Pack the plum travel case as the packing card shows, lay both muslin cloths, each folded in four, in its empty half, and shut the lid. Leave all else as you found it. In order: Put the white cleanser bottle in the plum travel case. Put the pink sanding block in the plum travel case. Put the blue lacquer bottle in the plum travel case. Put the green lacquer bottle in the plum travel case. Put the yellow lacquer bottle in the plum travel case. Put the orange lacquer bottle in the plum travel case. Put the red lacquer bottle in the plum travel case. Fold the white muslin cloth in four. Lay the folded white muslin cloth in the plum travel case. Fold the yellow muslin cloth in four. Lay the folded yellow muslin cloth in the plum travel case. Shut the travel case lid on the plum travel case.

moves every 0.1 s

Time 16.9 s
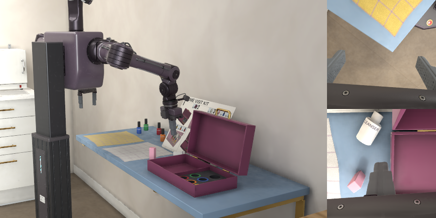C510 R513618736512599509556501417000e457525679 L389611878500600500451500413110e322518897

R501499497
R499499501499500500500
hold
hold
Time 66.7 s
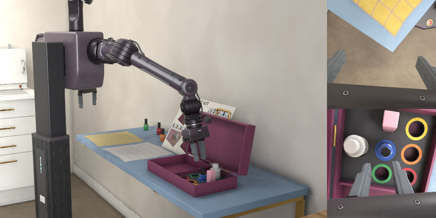C510 R537627672519596481429500429033e461522680 L389611878500600500451500413110e322518897

R484491545499483499500e479497494
R482496549499482499500e484496496
R482498551499481499500e490493498
R481499551499481499500e493494499
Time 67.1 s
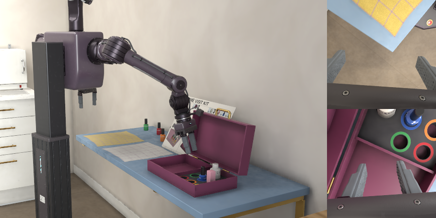C510 R530626691525596485449500414045e454520678 L389611879500600500451500413110e322518897

R481499552500482498500e494497499
R480499552500482498500e499497500
R480499552500482498500e503497501
R480499552500481499500e506502501
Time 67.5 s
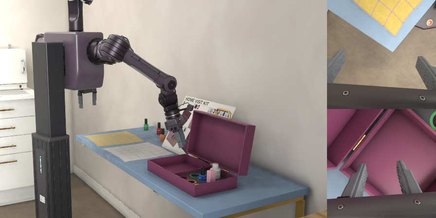C510 R521626717531595493478500402045e453518678 L389611879500600500451500413110e322518897

R480499552500481499500
R481499552500482498500
R481499552500482498500
R480499552501482499500
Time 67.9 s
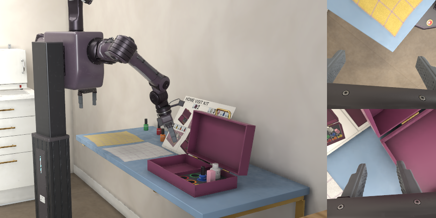C510 R513625740534594502506500400045e460519680 L389611879500600500451500413110e322518897

R480499552501482499500e527509509
R481499552500481498500e531512513
R481498552501481498500
R481499553501482499500
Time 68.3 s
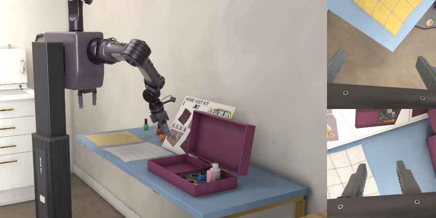C510 R505625761535593511531500405045e473523686 L389611879500600500451500413110e322518897

R482499554501482499500
R484499554501483498500
R484499554501486498500
R484499554501488499500
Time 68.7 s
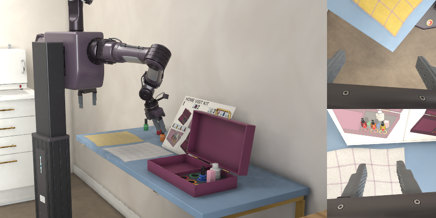C510 R497625788532592522555500417045e494528703 L389611879500600500450500413110e322518897

R485498554501490499500e541510562
R485498554501490499500e534507565
R486498554502490498500e524506564
R486498554502490498500
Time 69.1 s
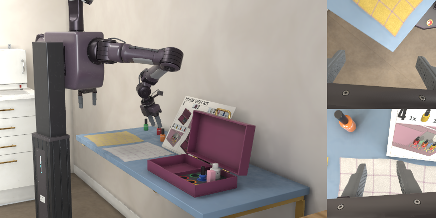C510 R491625812531591528567500426045e508532730 L389611879500600500451500413110e322518897

R487498555501490499500
R487499554501490499500
R487499554501491499500e502504553
R487499554502491499500e498502549
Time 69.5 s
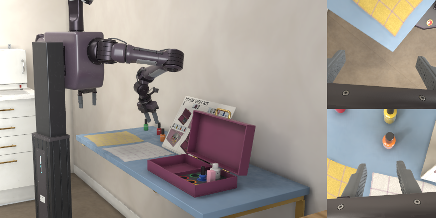C510 R486624837528590534577500437045e511534755 L389611879500600500451500413110e322518897

R487498554502490499500e494502545
R488498553502490499500e491502542
R488498553502490499500
R488498553502490499500
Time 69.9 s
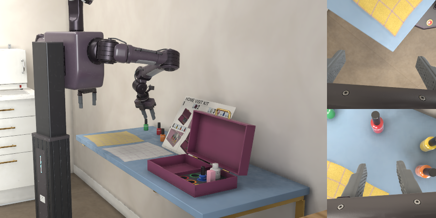C510 R480624861523589539586500449045e507535774 L389611879501600500451500413110e322518897

R488498553502490500500
R488498553502490500500e482501537
R488498553502491499500e479500538
R488499553502490499500e476501537
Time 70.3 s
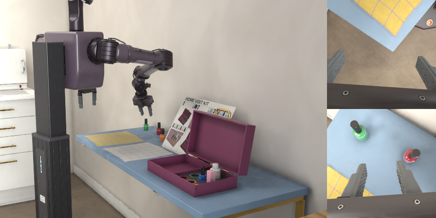C510 R475624885518588544593500462045e499536791 L389611879501600500451500413110e322518897

R488502552502489499500e474502535
R490507545502490499500
R495513533502494500500
R498513518501497500500
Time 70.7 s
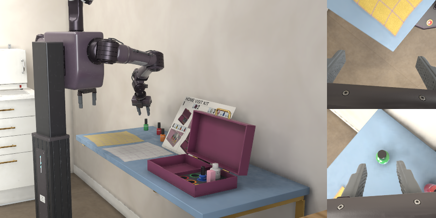C510 R471628904513587548597500474045e488539804 L389611879501600500451500413110e322518897

R500506505
hold
R501500497
hold
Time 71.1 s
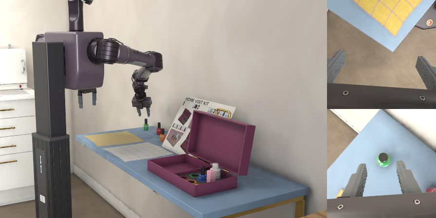C510 R471629904513587548597500474045e487540805 L389611879501600500450500413110e322518897

R502504500
R504510504
R505515507
R505516508
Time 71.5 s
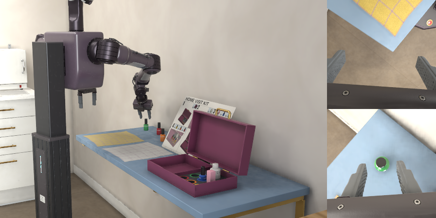C510 R473634907513587548597500475045e484543807 L389611879501600500451500413110e322518897

R503516507
R502514506501501500500
R501510504
hold
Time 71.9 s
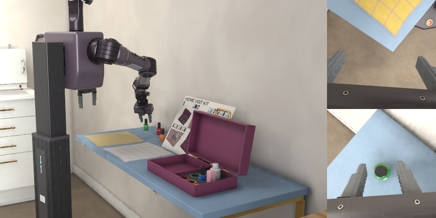C510 R474640910513587548596500474045e479547809 L389611879501600500451500413110e322518897

hold
R500499498500500500460
R501499498500500500460
R500499498500500500460
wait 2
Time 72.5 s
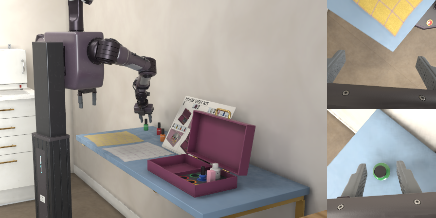C510 R474640910513587548596500474045e479547809 L389611879501600500450500413110e322518897

hold
hold
R500498499500500500469
hold
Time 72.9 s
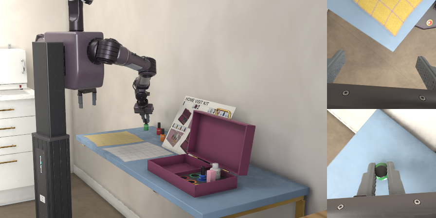C510 R474640910513587548596500474015e479547809 L389611879501600500451500413110e322518897

hold
R500499498
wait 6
R501499497
hold
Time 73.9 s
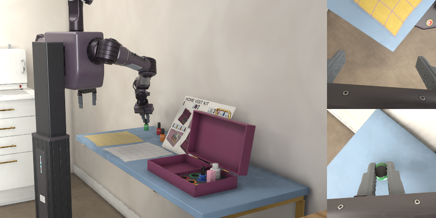C510 R474640910513587548596500474015e479547809 L389611879501600500451500413110e322518897

hold
hold
R501481495501502500500e508488498
R502464488500504500500
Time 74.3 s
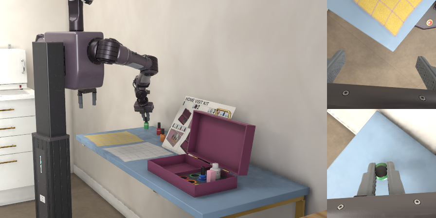C510 R475635909514586549596500472015e481545809 L389611879501600500451500413110e322518897

R505462471
R507470454500500500500
R510481443e540485457
R510492438500498500500e535487454
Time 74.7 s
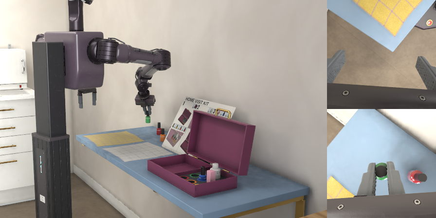C510 R478624889515586548596500471015e497536794 L389611879501600500450500413110e322518897

R509498437500497500500e530493450
R509499437500497500500e525495447
R509499437500497501500e520492445
R510499436499497501500
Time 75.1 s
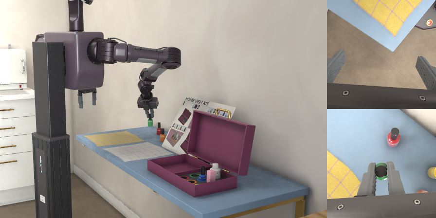C510 R482624865512586549597500475015e509533771 L389611879501600500451500413110e322518897

R510498436499498500500
R510499437500498500500
R510499437500497500500e497494433
R509498437500497500500e490492431
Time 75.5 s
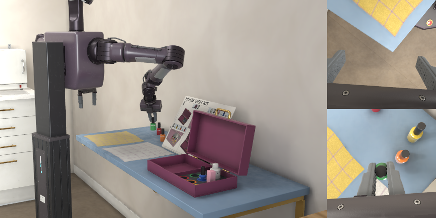C510 R486623837511587549598500479015e511530742 L389611879501600500451500413110e322518897

R510498438500498500500e482494428
R510498439500498500500e473495427
R511498439500498500500
R512498439500498500500
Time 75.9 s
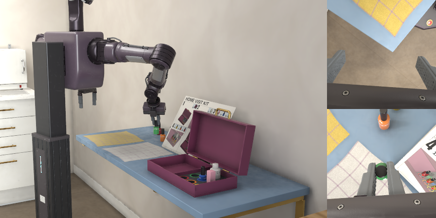C510 R492622807508586550598501482015e499528709 L389611879501600500451500413110e322518897

R513499439
R513499442500502500500
R513499450500510500500
R513499457499517499500e456496473
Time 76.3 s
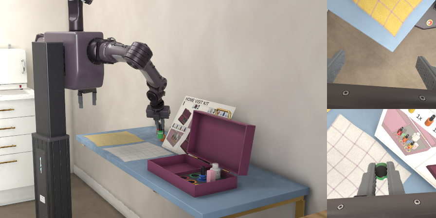C510 R498621784513586549596501473015e475525687 L389611878501600500451500413110e322518897

R513498460499520500500e458497481
R513498460500521500500e460495483
R513499459500522500500e462494487
R514498459500522500500e466493491
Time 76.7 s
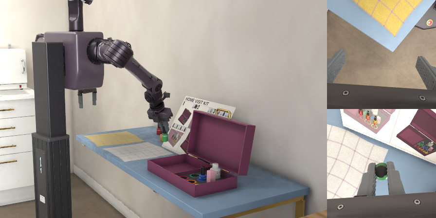C510 R504621766528586542583501444015e456523679 L389611879501600500451500413110e322518897

R514498459500521500500e468495493
R514499459500521500500e471497495
R514499459500521500500e478493498
R514499459499521500500e488485500
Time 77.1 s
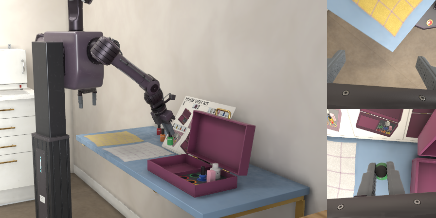C510 R510621750538587533564501423015e443520677 L389611879500600500450500413110e322518897

R514498459499521500500e497479502
R514498459500521499500e497480502
R513498459500520499500e497482502
R513498458500520500500e498487502
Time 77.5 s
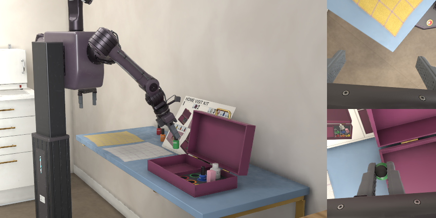C510 R517620730547587517533500406015e441512677 L389611879500600500450500413110e322518897

R513498458500521500500e499491502
R512499458500521500500e505490503
R513498459500521500500
R512498459500521500500
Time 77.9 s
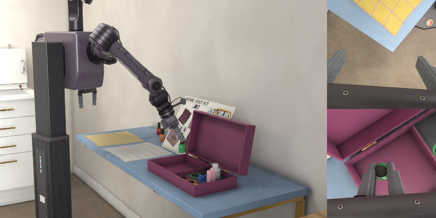C510 R523620711550587501501501400015e442508678 L389611879500600500451500413110e322518897

R512498458500521500500
R511498458500521500500
R511498459499521500500
R511498460499521500500
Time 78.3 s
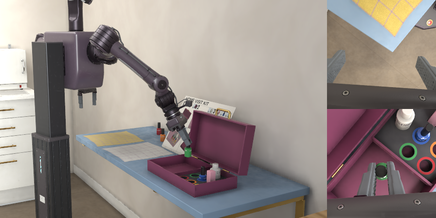C510 R528619693547587485469500405015e443509678 L389611879500600500451500413110e322518897

R511500461500521500500
R509503464500520500500
R508509469500517500500
R506516475500514500500e515515500
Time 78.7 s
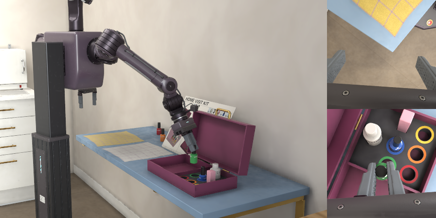C510 R533622678541587473444500417015e448513678 L389611879500600500451500413110e322518897

R503523484499509500500
R501526491499504500500
R499517496
hold
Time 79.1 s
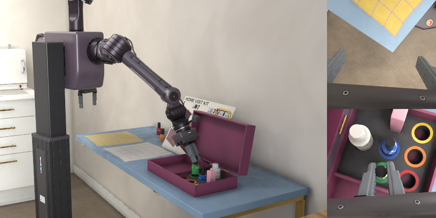C510 R534631674539587469439500421015e454518679 L390611878500600500451500413110e322518897

hold
hold
hold
hold
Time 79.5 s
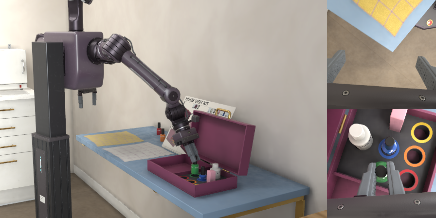C510 R534631674539587469439500421015e454518678 L389611879500600500451500413110e322518897

R499500501
R499500502
R498499502
hold
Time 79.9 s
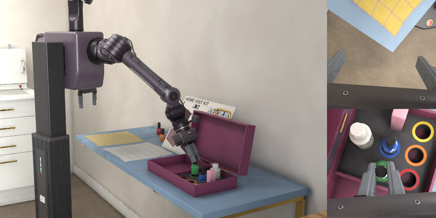C510 R534631675539587469439500421015e454518679 L389611879500600500451500413110e322518897

hold
hold
R501501500
R502505500
R501508500
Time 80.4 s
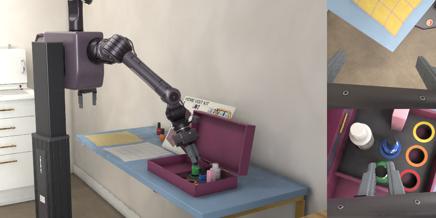C510 R534632675539587469439500421015e455519679 L389611879500600500451500413110e322518897

R499510501
R498512500
R499514499
R499508500
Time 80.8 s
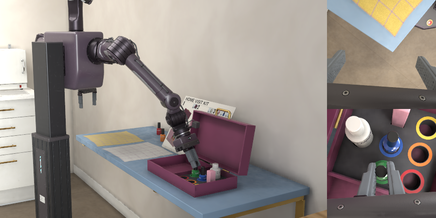C510 R534638675539587469439500421015e459520680 L389611879500600500451500413110e322518897

R499502500
hold
hold
R499500500500500500516
hold
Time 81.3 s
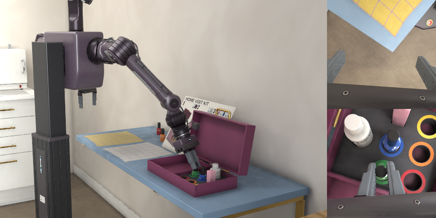C510 R534639675539587469439500421015e459521680 L389611879500600500451500413110e322518897

hold
hold
hold
hold
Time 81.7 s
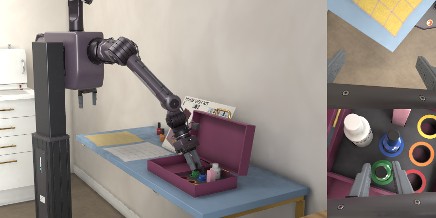C510 R534639675539587469439500421031e460521680 L389611879500600500451500413110e322518897

R499496500
R498485502
R496473506500500500514
R493469518501495500500
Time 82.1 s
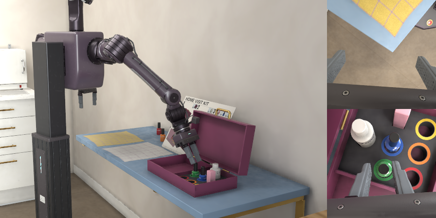C510 R534633676539587470439500421031e456518679 L390611878500600500451500413110e322518897

R489471532501490501500
R487479543501487502500e486493498
R486488549501485502500
R485493551501485501500
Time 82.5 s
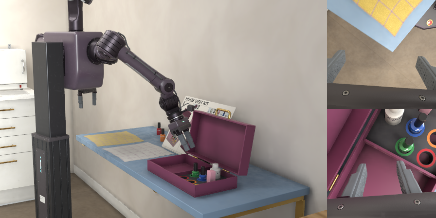C510 R528623697542588480457500410045e449514678 L389611879500600500451500413110e322518897

R484494551501485502500
R484493551501485502500
R484493551501485502500
R484493551501485502500e509504501
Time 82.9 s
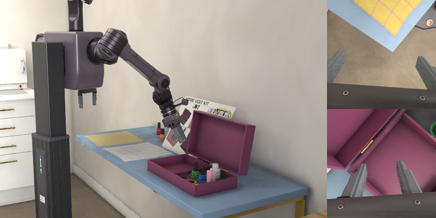C510 R521621720543590491479500402045e451512679 L389611879500600500451500413110e322518897

R484493551500485502500
R484493552500485502500
R483494551500485502500
R483494550500485502500
